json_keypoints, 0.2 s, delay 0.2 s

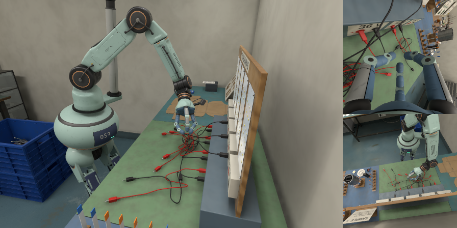R 491 107 150, 48 -63 -61, -51 -76 39, 22, tips 0 -19 147, 16 10 147, -16 9 147. Base. Camera 860 -543 556, -52 75 -40, 82 57 -1
{"arm": {"points": [433.6, 183.5, 223.3, 501.6, 123.2, 142.3, 480.2, 91.5, 158.6], "thumb": [0.0, -18.9, 146.9], "index": [16.4, 9.5, 146.7], "middle": [-16.1, 9.4, 146.7]}, "base": [0.0, 0.0, 0.000]}

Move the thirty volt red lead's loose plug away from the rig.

{"arm": {"points": [428.2, 197.6, 193.7, 474.6, 122.7, 109.6, 444.8, 97.8, 125.9], "thumb": [0.0, -18.8, 146.9], "index": [16.7, 9.9, 147.0], "middle": [-16.4, 9.8, 146.9]}}
